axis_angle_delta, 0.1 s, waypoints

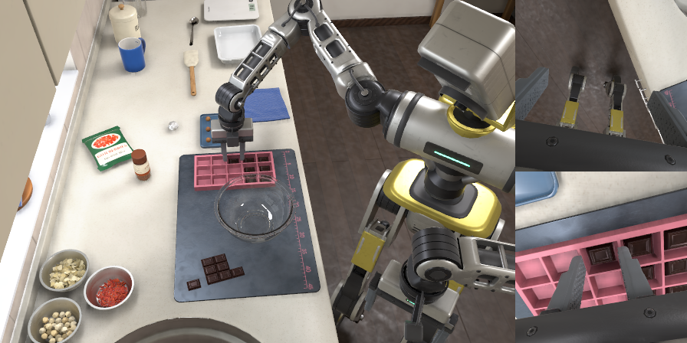R 152 -539 34, 0 0 -100, -63 78 0, 37. L 463 56 228, 0 0 -100, 0 -100 0, 110. Base. Camera 913 60 1011, -56 -38 -73, -56 83 0

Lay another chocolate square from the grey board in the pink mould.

right position: 2.2 0.3 2.0
left position: 0.0 0.0 0.0
base: 0.0 0.0 0.0
